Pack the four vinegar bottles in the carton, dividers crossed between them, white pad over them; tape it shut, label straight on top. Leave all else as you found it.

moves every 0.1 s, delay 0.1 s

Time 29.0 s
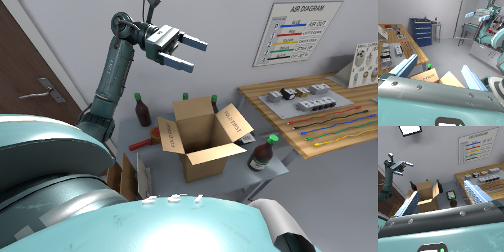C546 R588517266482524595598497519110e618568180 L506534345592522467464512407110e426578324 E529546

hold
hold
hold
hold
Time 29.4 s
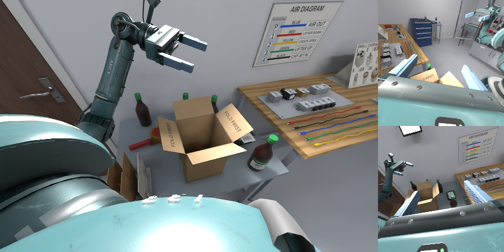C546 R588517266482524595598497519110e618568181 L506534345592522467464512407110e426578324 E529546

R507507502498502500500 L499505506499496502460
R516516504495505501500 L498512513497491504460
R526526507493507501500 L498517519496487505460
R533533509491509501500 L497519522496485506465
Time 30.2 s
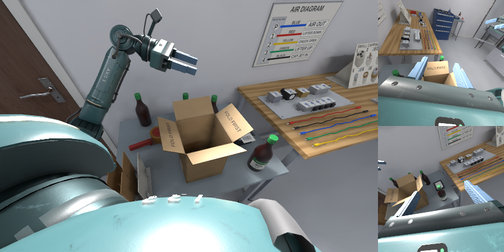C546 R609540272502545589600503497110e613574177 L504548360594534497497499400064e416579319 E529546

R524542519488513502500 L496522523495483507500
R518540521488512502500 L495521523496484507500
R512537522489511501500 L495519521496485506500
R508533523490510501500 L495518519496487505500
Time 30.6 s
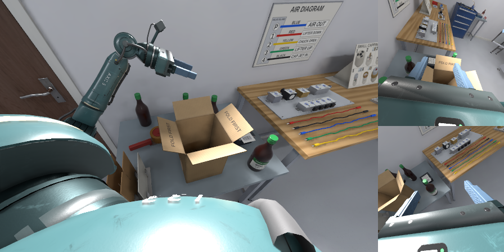C546 R617557281515560578598503479110e616565175 L502557370589543516521493403064e413578317 E529546

R504529521492509501500e517449503 L496515516496489505500
R504522515494508501500e512466509 L497512513497491504500
R503518510495506502500e507497517 L498510510498492503500
R502516510496505502500e504520525 L497509509498493503500
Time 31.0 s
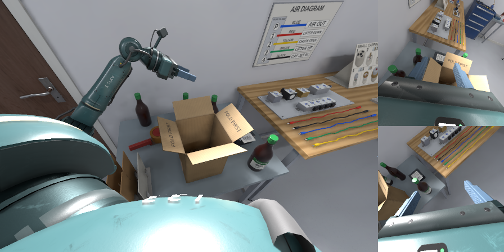C546 R619568288523568569595502467110e622552179 L501562375583549526535490407064e412577317 E529546

R501517512495505501500e504527527 L497509510498493503500
R501517512495505501500e501525529 L497512514497490504500
R501517512495505501500e500522527 L495518518496486505500
R501512508497504500500 L494521521496485506500
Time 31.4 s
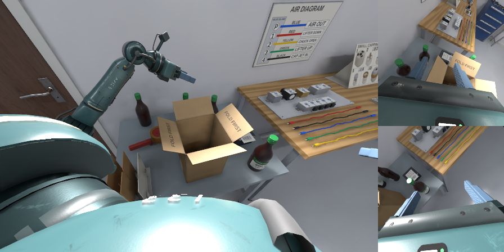C546 R619575293526574563592501461110e623563191 L499568381575556536550489414064e412577318 E529546

R501505503 L494522522495484507500
R500501500499500500500 L494521521495484507500
L493520521495484507500
L493521521495484507500
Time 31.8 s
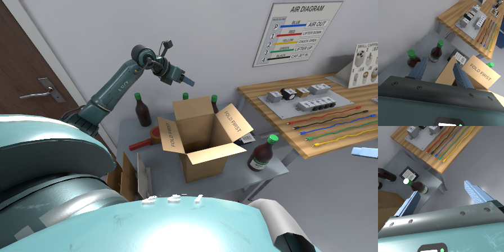C546 R619576294527575561591500459110e623564193 L497577391559566547569489429064e416576320 E529546

L493521521496483507500
L494521520496483507500
L493520520495484506500
L493521520495484506500
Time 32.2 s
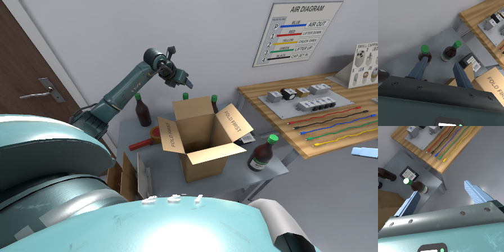C546 R619576294527575561591500459110e623564193 L494586400539574554585493448064e423577324 E529546

L493522520495484507500
L495525521495485507500
L496528523496486506500
L498528521497490504500
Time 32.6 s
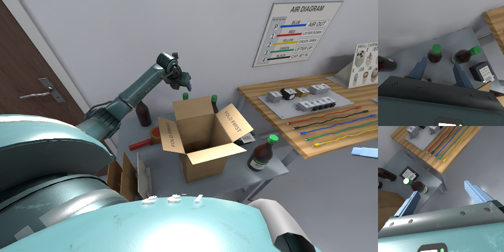C546 R619576294527575561591500459110e623564193 L491597409519581555595498469064e432577327 E529546

L501523517
L502513510500499501500
L501505503
hold
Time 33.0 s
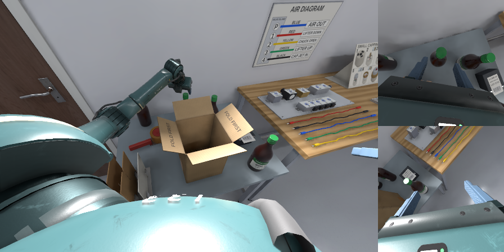C546 R619576294527575561591500460110e623564193 L492604414515582555596500473064e437577328 E529546

hold
L501506505
L502513510
L504519513
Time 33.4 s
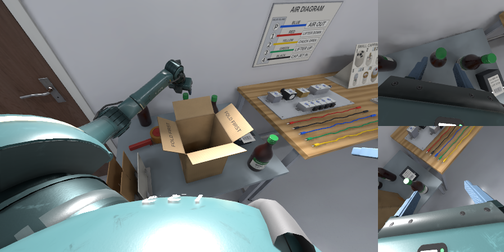C546 R619576294527575561591500460110e623564193 L492607416515582555596500473064e439577329 E529546

L504521514
L504522514
L504520514e513496504
L504518513e512494504
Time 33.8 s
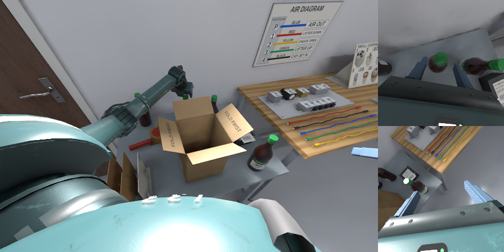C546 R619576294527575561591500459110e623564193 L494616422515582555596500473064e445576330 E529546

L502514511
L502508506
hold
hold
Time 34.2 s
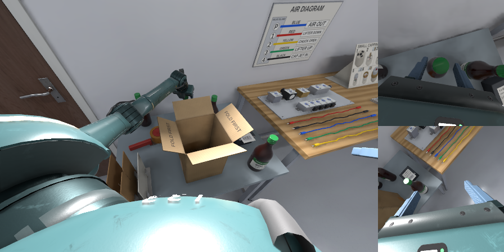C546 R619576294527575561591500460110e623564193 L495620425515582555596500473064e448575331 E529546

L500500499500500500460
L499500500500500500460
L499500500500500500460
L500500500500500500460
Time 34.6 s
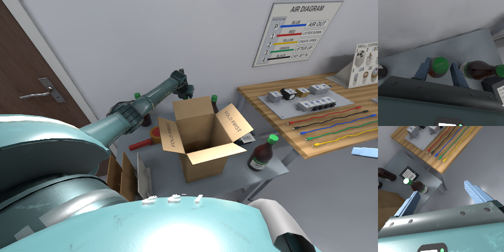C546 R619576294527575561591500460110e623564193 L495620425515582555596500473040e448575331 E529546

L500500500500500500460
hold
hold
hold
R494503507499499501460 L501489500
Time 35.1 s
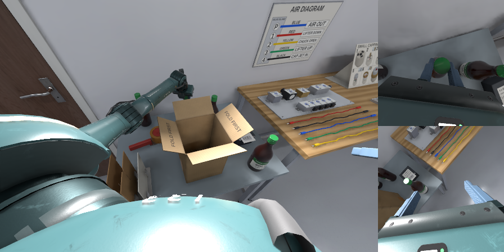C546 R619576294527575561591500460110e623564193 L495620425515582555596500473033e448575331 E529546

R488507515497499502460 L501475499
R480512524494498502460 L502454500
R473515529493497503464 L502438498
R470516532492496503500 L501435496
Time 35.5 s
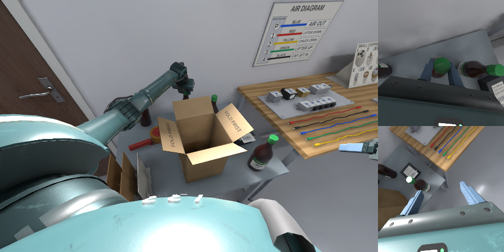C546 R611580303523580556593500463082e621571209 L495605424514583554596501473033e446570332 E529546

R469517533491496503500 L502437495
R469517534492496503500 L503439493502501499500
R469517534492496504500 L505438490502502499500
R470517533492497504500 L506440486502504498500e501484505
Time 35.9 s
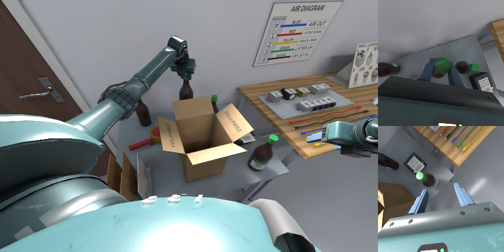C546 R598587318516587546595499468064e615575230 L496581421515583554596501472033e445561336 E529546

R470517533492497503500 L507441484502504499500e503484504
R475522532493497503500 L508442482502505499500e502480505
R481526528495497502500 L508441482502505499500
R491525519497498501500 L508442481502505499500
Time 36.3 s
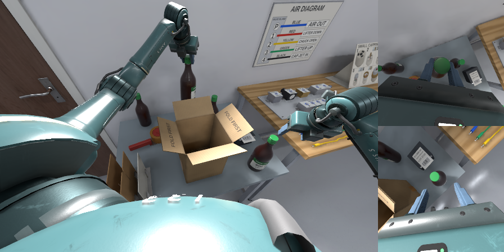C546 R587597332511592537596499472064e606576246 L499559414519583552594500465033e447553338 E529546

R498520510 L509443480502505499500e501470504
R501511504 L511447475502506499500e501472503
L513454468502506499500e499476502
R500499499 L517469459501506499500e493485500
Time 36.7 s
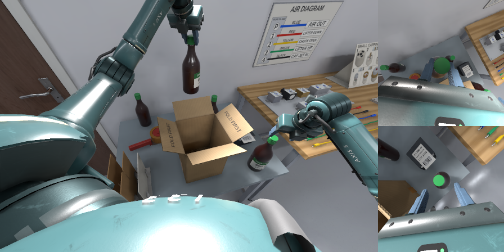C546 R587602335510593536596499473064e604577248 L504538403524582551591500458033e447542339 E529546

L519483452501506499500e486492499
L521493448501507500500e484493500
Re500502500 L521497447501507500500e484489498
L522497447501507500500e487482498
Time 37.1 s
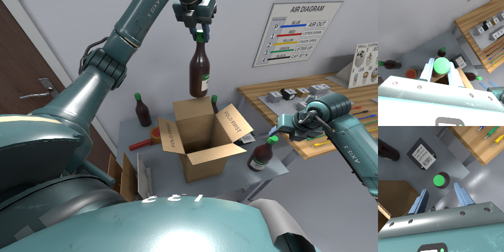C546 R587602335510593536596499473064e604577247 L513535382529582549586500449033e442538339 E529546

L521500448501506500500e490483498
L519510452501506500500e494494499
L516520459500505499500e497506500
L511525473e499513501
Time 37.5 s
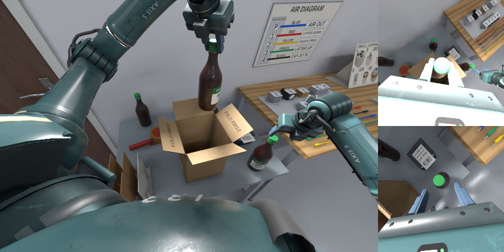C546 R587602335510593536596500473064e604577248 L520540362534582546581500441033e439535339 E529546

Re499501500 L506521487e499511500
L502511495501500500500e497507500
L499503498e500503500
Le500498500
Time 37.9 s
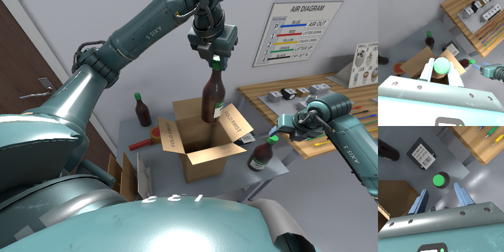C546 R587602335510593536596499473064e604577248 L522546358534582546581500441033e439538338 E529546

L500496499
hold
hold
L500508498
L500519497
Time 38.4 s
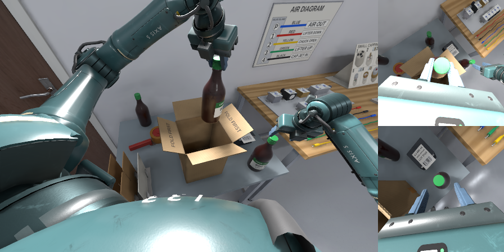C546 R587602335510593536596500473064e604578248 L522547359534582546581500441033e438539338 E529546

L499529497
L499533498
L501540500
L502546502
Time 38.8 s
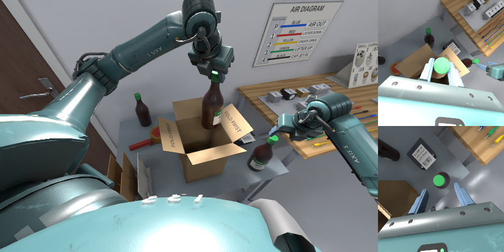C546 R587602335510593536596500473064e604578248 L522561358535582546581499441033e434547337 E529546

L501550502500500501500
L500551501
L499551500
L499552499
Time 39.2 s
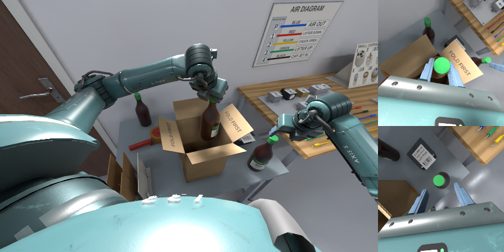C546 R587602335510593536596500473064e604578248 L523584359534582547581500441033e431558334 E529546

L499552499e495519493
L500551499500500501500e497519493
L499544499e499516494
L499537498e500513495
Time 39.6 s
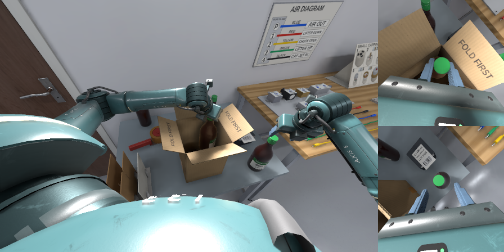C546 R587602335510593536596499473064e604578248 L523607359534581547581500441033e429567331 E529546

L500525499
L501518499500500500511
L500507499500500500500
hold
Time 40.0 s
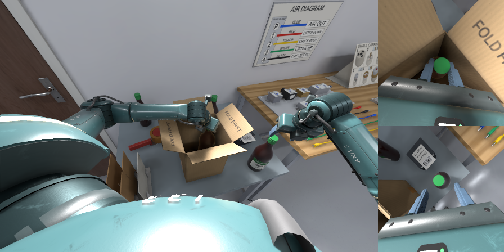C546 R587602335510593536596499473064e604577248 L523618359535581547581500441040e429570330 E529546

L498502499
hold
hold
hold
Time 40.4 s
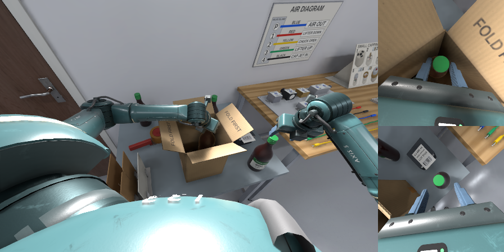C546 R587602335510593536596500473064e604578248 L523618359534582547581500441044e429570330 E529546

hold
hold
R500509504 L499491498
R501518508 L498480496
R501524510 L496469495
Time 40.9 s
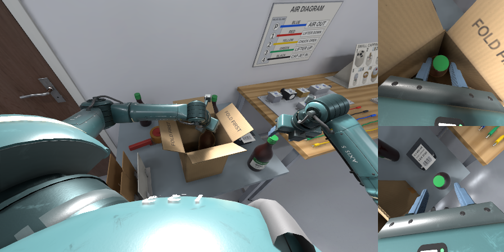C546 R587606337510593536596500473064e603578248 L522614358534582547581500441044e429568330 E529546

R502525511 L496462494
R502524511 L496456494
R501520509 L496455494
R501511505 L497464495e499481506
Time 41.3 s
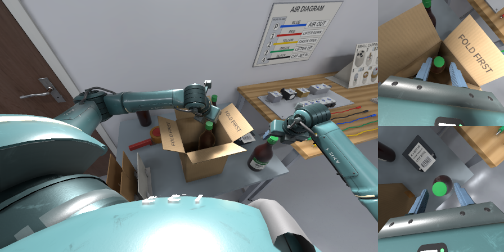C546 R587615342510593536596500473064e600581250 L520596356534582547581500441044e428562333 E529546

L498475497e500486504
R500500500 L499488499
L500497499
L500500500
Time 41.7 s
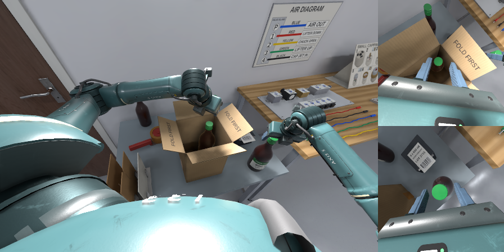C546 R587617342510593536596500473064e600581250 L520590355534582547581500441044e428558334 E529546

R500500500500500500460
R500500500500500500460
R500500500500500500460
R500500500500500500460
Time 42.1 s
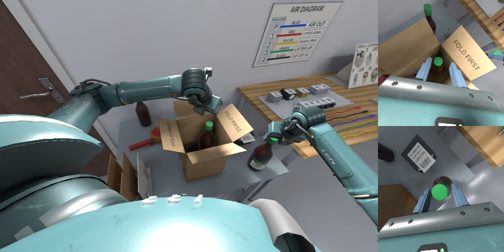C546 R587617342510593536596500473041e600581250 L520590355534582547581500441044e428558334 E529546

R500500500500500500460
hold
hold
hold
R500488500 L490499506499498500520
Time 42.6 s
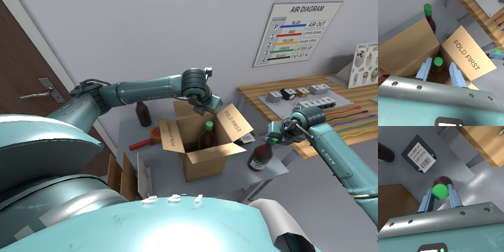C546 R587617342510593536596500473033e600581250 L520590355534582547581500441044e428558334 E529546

R500475500 L479497513498495500500
R499454502 L466495520498492500500
R496439502 L456495525497490500500
R496435501 L451495528497489501500
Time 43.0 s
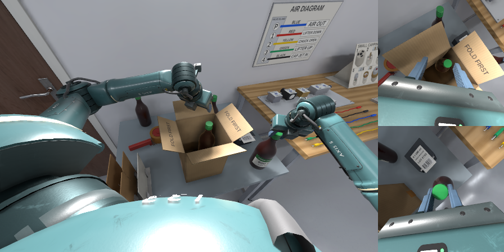C546 R587602342510593534596499473033e601575253 L507589363528583547587499450064e417556330 E529546

R496438501502499500500 L451494528497488501500
R496441501502498501500e500477514 L451494528497488501500
R494441501502497500500e502471513 L451495528497489501500
R491441500502496500500e506462511 L451497528497489501500
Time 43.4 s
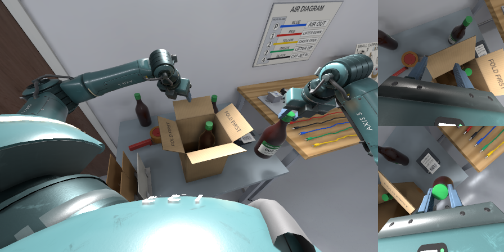C546 R585578342509593535597500476033e602563259 L486586376519586547594498466064e406551324 E529546

R490440500502495500500e508455508 L451498528497488500500
R490441500502494500500e507449506 L452500528497488500500
R490441500502494499500e506445502 L452502528497489501500
R489440500502494499500e501444501 L451505527497489501500
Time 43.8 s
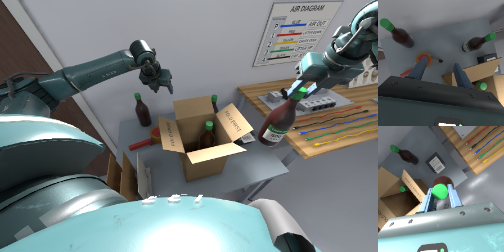C546 R581554342506593536599500484033e605542262 L465586388510589545598497482064e399548320 E529546

R487441500502494500500e495449502 L451507527497488501500
R477447500502493500500e489456504 L452508527497488501500
R466456499502492500500e486461504 L452509527497489501500
R454473498501491500500e484474506 L452510527497489501500
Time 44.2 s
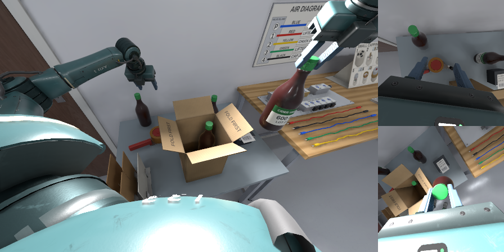C546 R572534341502593536600500494033e600523264 L445590400502591542600498499064e398547318 E529546

R446486498501492500500e480487512 L453510527497489501500
R443495498501492500500e479495514 L457515527497490501500
R444496498501492500500e477495514 L463520526498491501500
R444498497501492500500e475495514 L477522520499494501500
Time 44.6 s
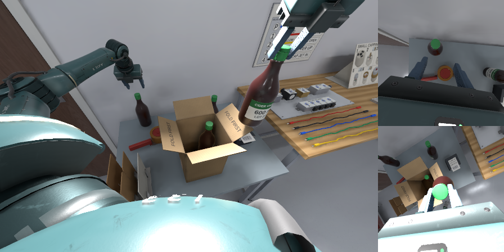C546 R548531341498593537600500506033e591519270 L426597412495593537599500515064e402549322 E529546

R445502496500492500500 L490520512
R454516497500494500500 L498512506
R466529498500496500500
R480531498 L501500500
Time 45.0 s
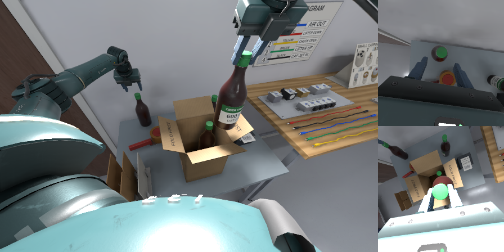C546 R529539340494593537599500515033e584522275 L424602416494593537599500517064e405551324 E529546

R491524498
R497511498
R500502498
hold
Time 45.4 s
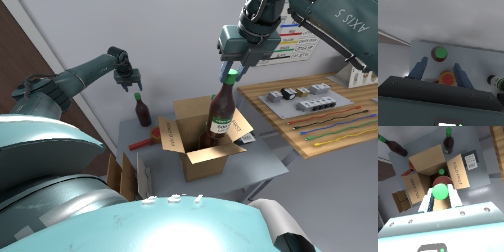C546 R526546340494593536599500516033e584526276 L424602416493593537599500517064e405551324 E529546

R500496499501500500500
hold
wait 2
R501496499 L500499499
hold
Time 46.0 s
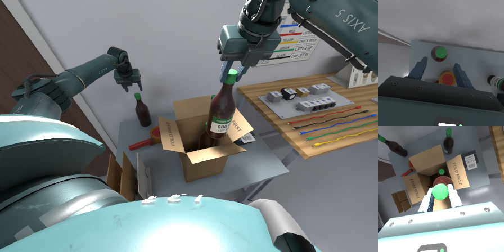C546 R526546340494593537599500516033e584526276 L424602416493593537599500517064e405551324 E529546

hold
hold
R499506497
R499517495
R501528494
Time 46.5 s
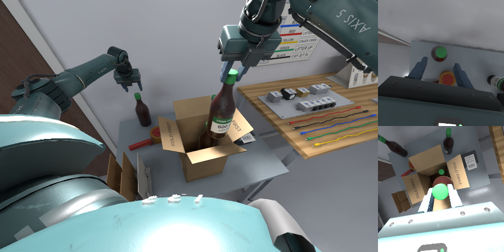C546 R526549339494593537599500516033e585528275 L424602416493593537599500517064e405551324 E529546

R502533494
R503540494
R503546495
R503549496
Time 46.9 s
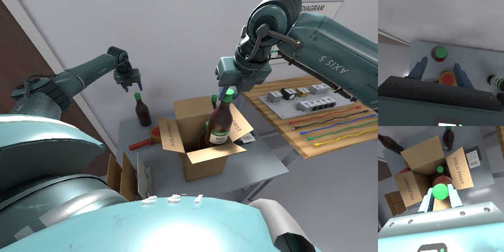C546 R527566337494592538599500516033e590538274 L424602416493593537599500517064e405551324 E529546

R501550497
R500550498
R500550498
R500549498
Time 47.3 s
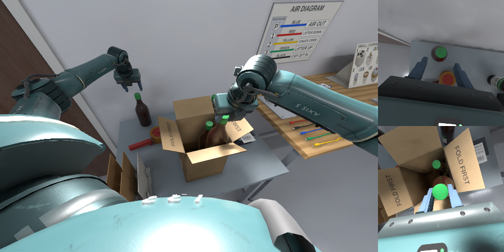C546 R528589337494592538599500516033e592551271 L424602416493593537599500517064e405551324 E529546

R500548498
R500542498499501499500
R500534498
R500523498
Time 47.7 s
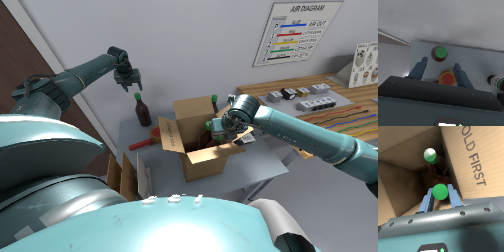C546 R528609337494592538599500515033e591561269 L424602416493593537599500517064e405551324 E529546

R500517498499499500511
R500507498
hold
hold
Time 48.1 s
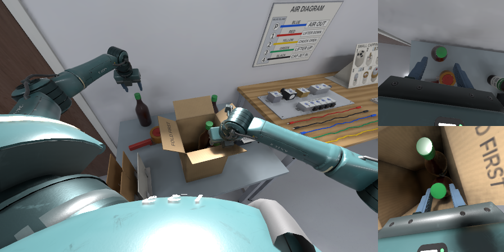C546 R528615337494592538599500516044e590563269 L424602416493593537599500517064e405551324 E529546

L500500500
hold
R500501500
hold
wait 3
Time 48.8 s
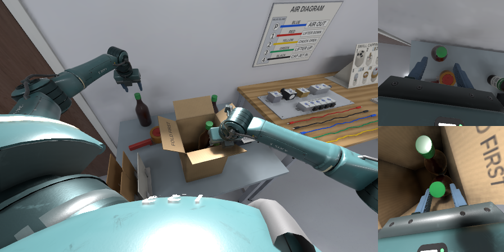C546 R528616337494593537599500516044e590563269 L424602416493593537599500517064e405551324 E529546

R500501500
hold
hold
hold
R500491499 L499507503
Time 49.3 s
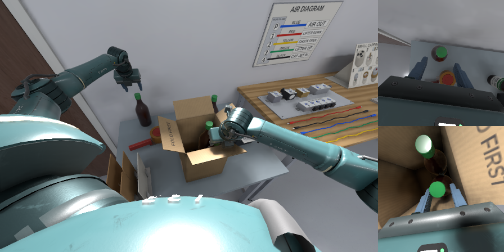C546 R528616337494593537599500516044e590563269 L424602416493593537599500517064e405551324 E529546

R500479498 L499514507
R501467497 L498520509
R501460496 L498522510
R501455496 L498523510
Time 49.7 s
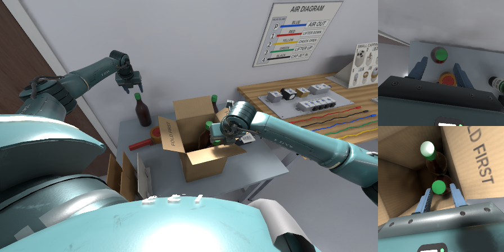C546 R528606336494593537599500516044e592557270 L423608419494593537599500517064e409554326 E529546

R501454496 L498523511
R500462497 L498521510500500500500
R500474498 L499516508
R500487499 L500508504
